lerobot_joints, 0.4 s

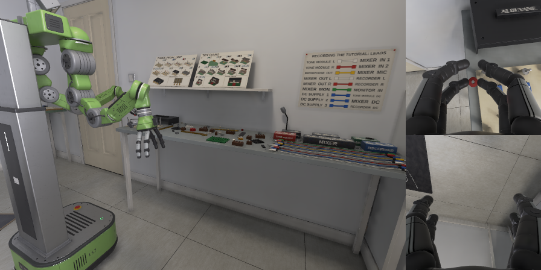R joints 92 -8 53 77 124 143 19, 63 -649 841, -1 -20 -98, 98 21 -5, 126, tips 18 -74 147, 18 74 147, -18 74 147, -18 -74 147. L joints -14 10 37 70 150 89 -112, 701 64 884, 67 -9 -74, -14 -99 -1, 13, tips 18 14 147, 18 -14 146, -18 -15 146, -18 15 147. Torso joints 629. Base. Camera -546 -1176 1107, 88 41 -24, 43 -90 2
{"right_j1.pos": 92.4, "right_j2.pos": -7.8, "right_j3.pos": 53.1, "right_j4.pos": 76.9, "right_j5.pos": 124.1, "right_j6.pos": 142.8, "right_j7.pos": 19.2, "right_grip.pos": 100, "right_thumb_x.pos": 18.4, "right_thumb_y.pos": -73.8, "right_thumb_z.pos": 146.7, "right_index_x.pos": 18.4, "right_index_y.pos": 73.7, "right_index_z.pos": 146.7, "right_middle_x.pos": -18.4, "right_middle_y.pos": 73.7, "right_middle_z.pos": 146.7, "right_ring_x.pos": -18.4, "right_ring_y.pos": -73.7, "right_ring_z.pos": 146.7, "left_j1.pos": -13.5, "left_j2.pos": 10.1, "left_j3.pos": 37.0, "left_j4.pos": 70.2, "left_j5.pos": 149.8, "left_j6.pos": 89.1, "left_j7.pos": -111.5, "left_grip.pos": 10, "left_thumb_x.pos": 18.4, "left_thumb_y.pos": 14.4, "left_thumb_z.pos": 146.5, "left_index_x.pos": 18.4, "left_index_y.pos": -14.2, "left_index_z.pos": 146.4, "left_middle_x.pos": -18.4, "left_middle_y.pos": -14.6, "left_middle_z.pos": 146.2, "left_ring_x.pos": -18.4, "left_ring_y.pos": 14.6, "left_ring_z.pos": 146.8, "t1.pos": 628.8, "forward.pos": 0.0, "left.pos": 0.0, "turn_left.pos": 0.0}

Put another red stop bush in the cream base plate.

{"right_j1.pos": 92.3, "right_j2.pos": -7.9, "right_j3.pos": 53.2, "right_j4.pos": 76.9, "right_j5.pos": 124.1, "right_j6.pos": 142.9, "right_j7.pos": 19.2, "right_grip.pos": 100, "right_thumb_x.pos": 18.4, "right_thumb_y.pos": -73.8, "right_thumb_z.pos": 146.7, "right_index_x.pos": 18.4, "right_index_y.pos": 73.6, "right_index_z.pos": 146.7, "right_middle_x.pos": -18.4, "right_middle_y.pos": 73.6, "right_middle_z.pos": 146.7, "right_ring_x.pos": -18.4, "right_ring_y.pos": -73.6, "right_ring_z.pos": 146.7, "left_j1.pos": -19.6, "left_j2.pos": 6.3, "left_j3.pos": 39.1, "left_j4.pos": 71.2, "left_j5.pos": 147.9, "left_j6.pos": 96.3, "left_j7.pos": -114.5, "left_grip.pos": 10, "left_thumb_x.pos": 18.4, "left_thumb_y.pos": 14.7, "left_thumb_z.pos": 146.1, "left_index_x.pos": 18.4, "left_index_y.pos": -14.5, "left_index_z.pos": 146.5, "left_middle_x.pos": -18.4, "left_middle_y.pos": -9.9, "left_middle_z.pos": 145.2, "left_ring_x.pos": -18.4, "left_ring_y.pos": 9.1, "left_ring_z.pos": 145.0, "t1.pos": 628.8, "forward.pos": 0.1, "left.pos": -0.1, "turn_left.pos": 0.0}
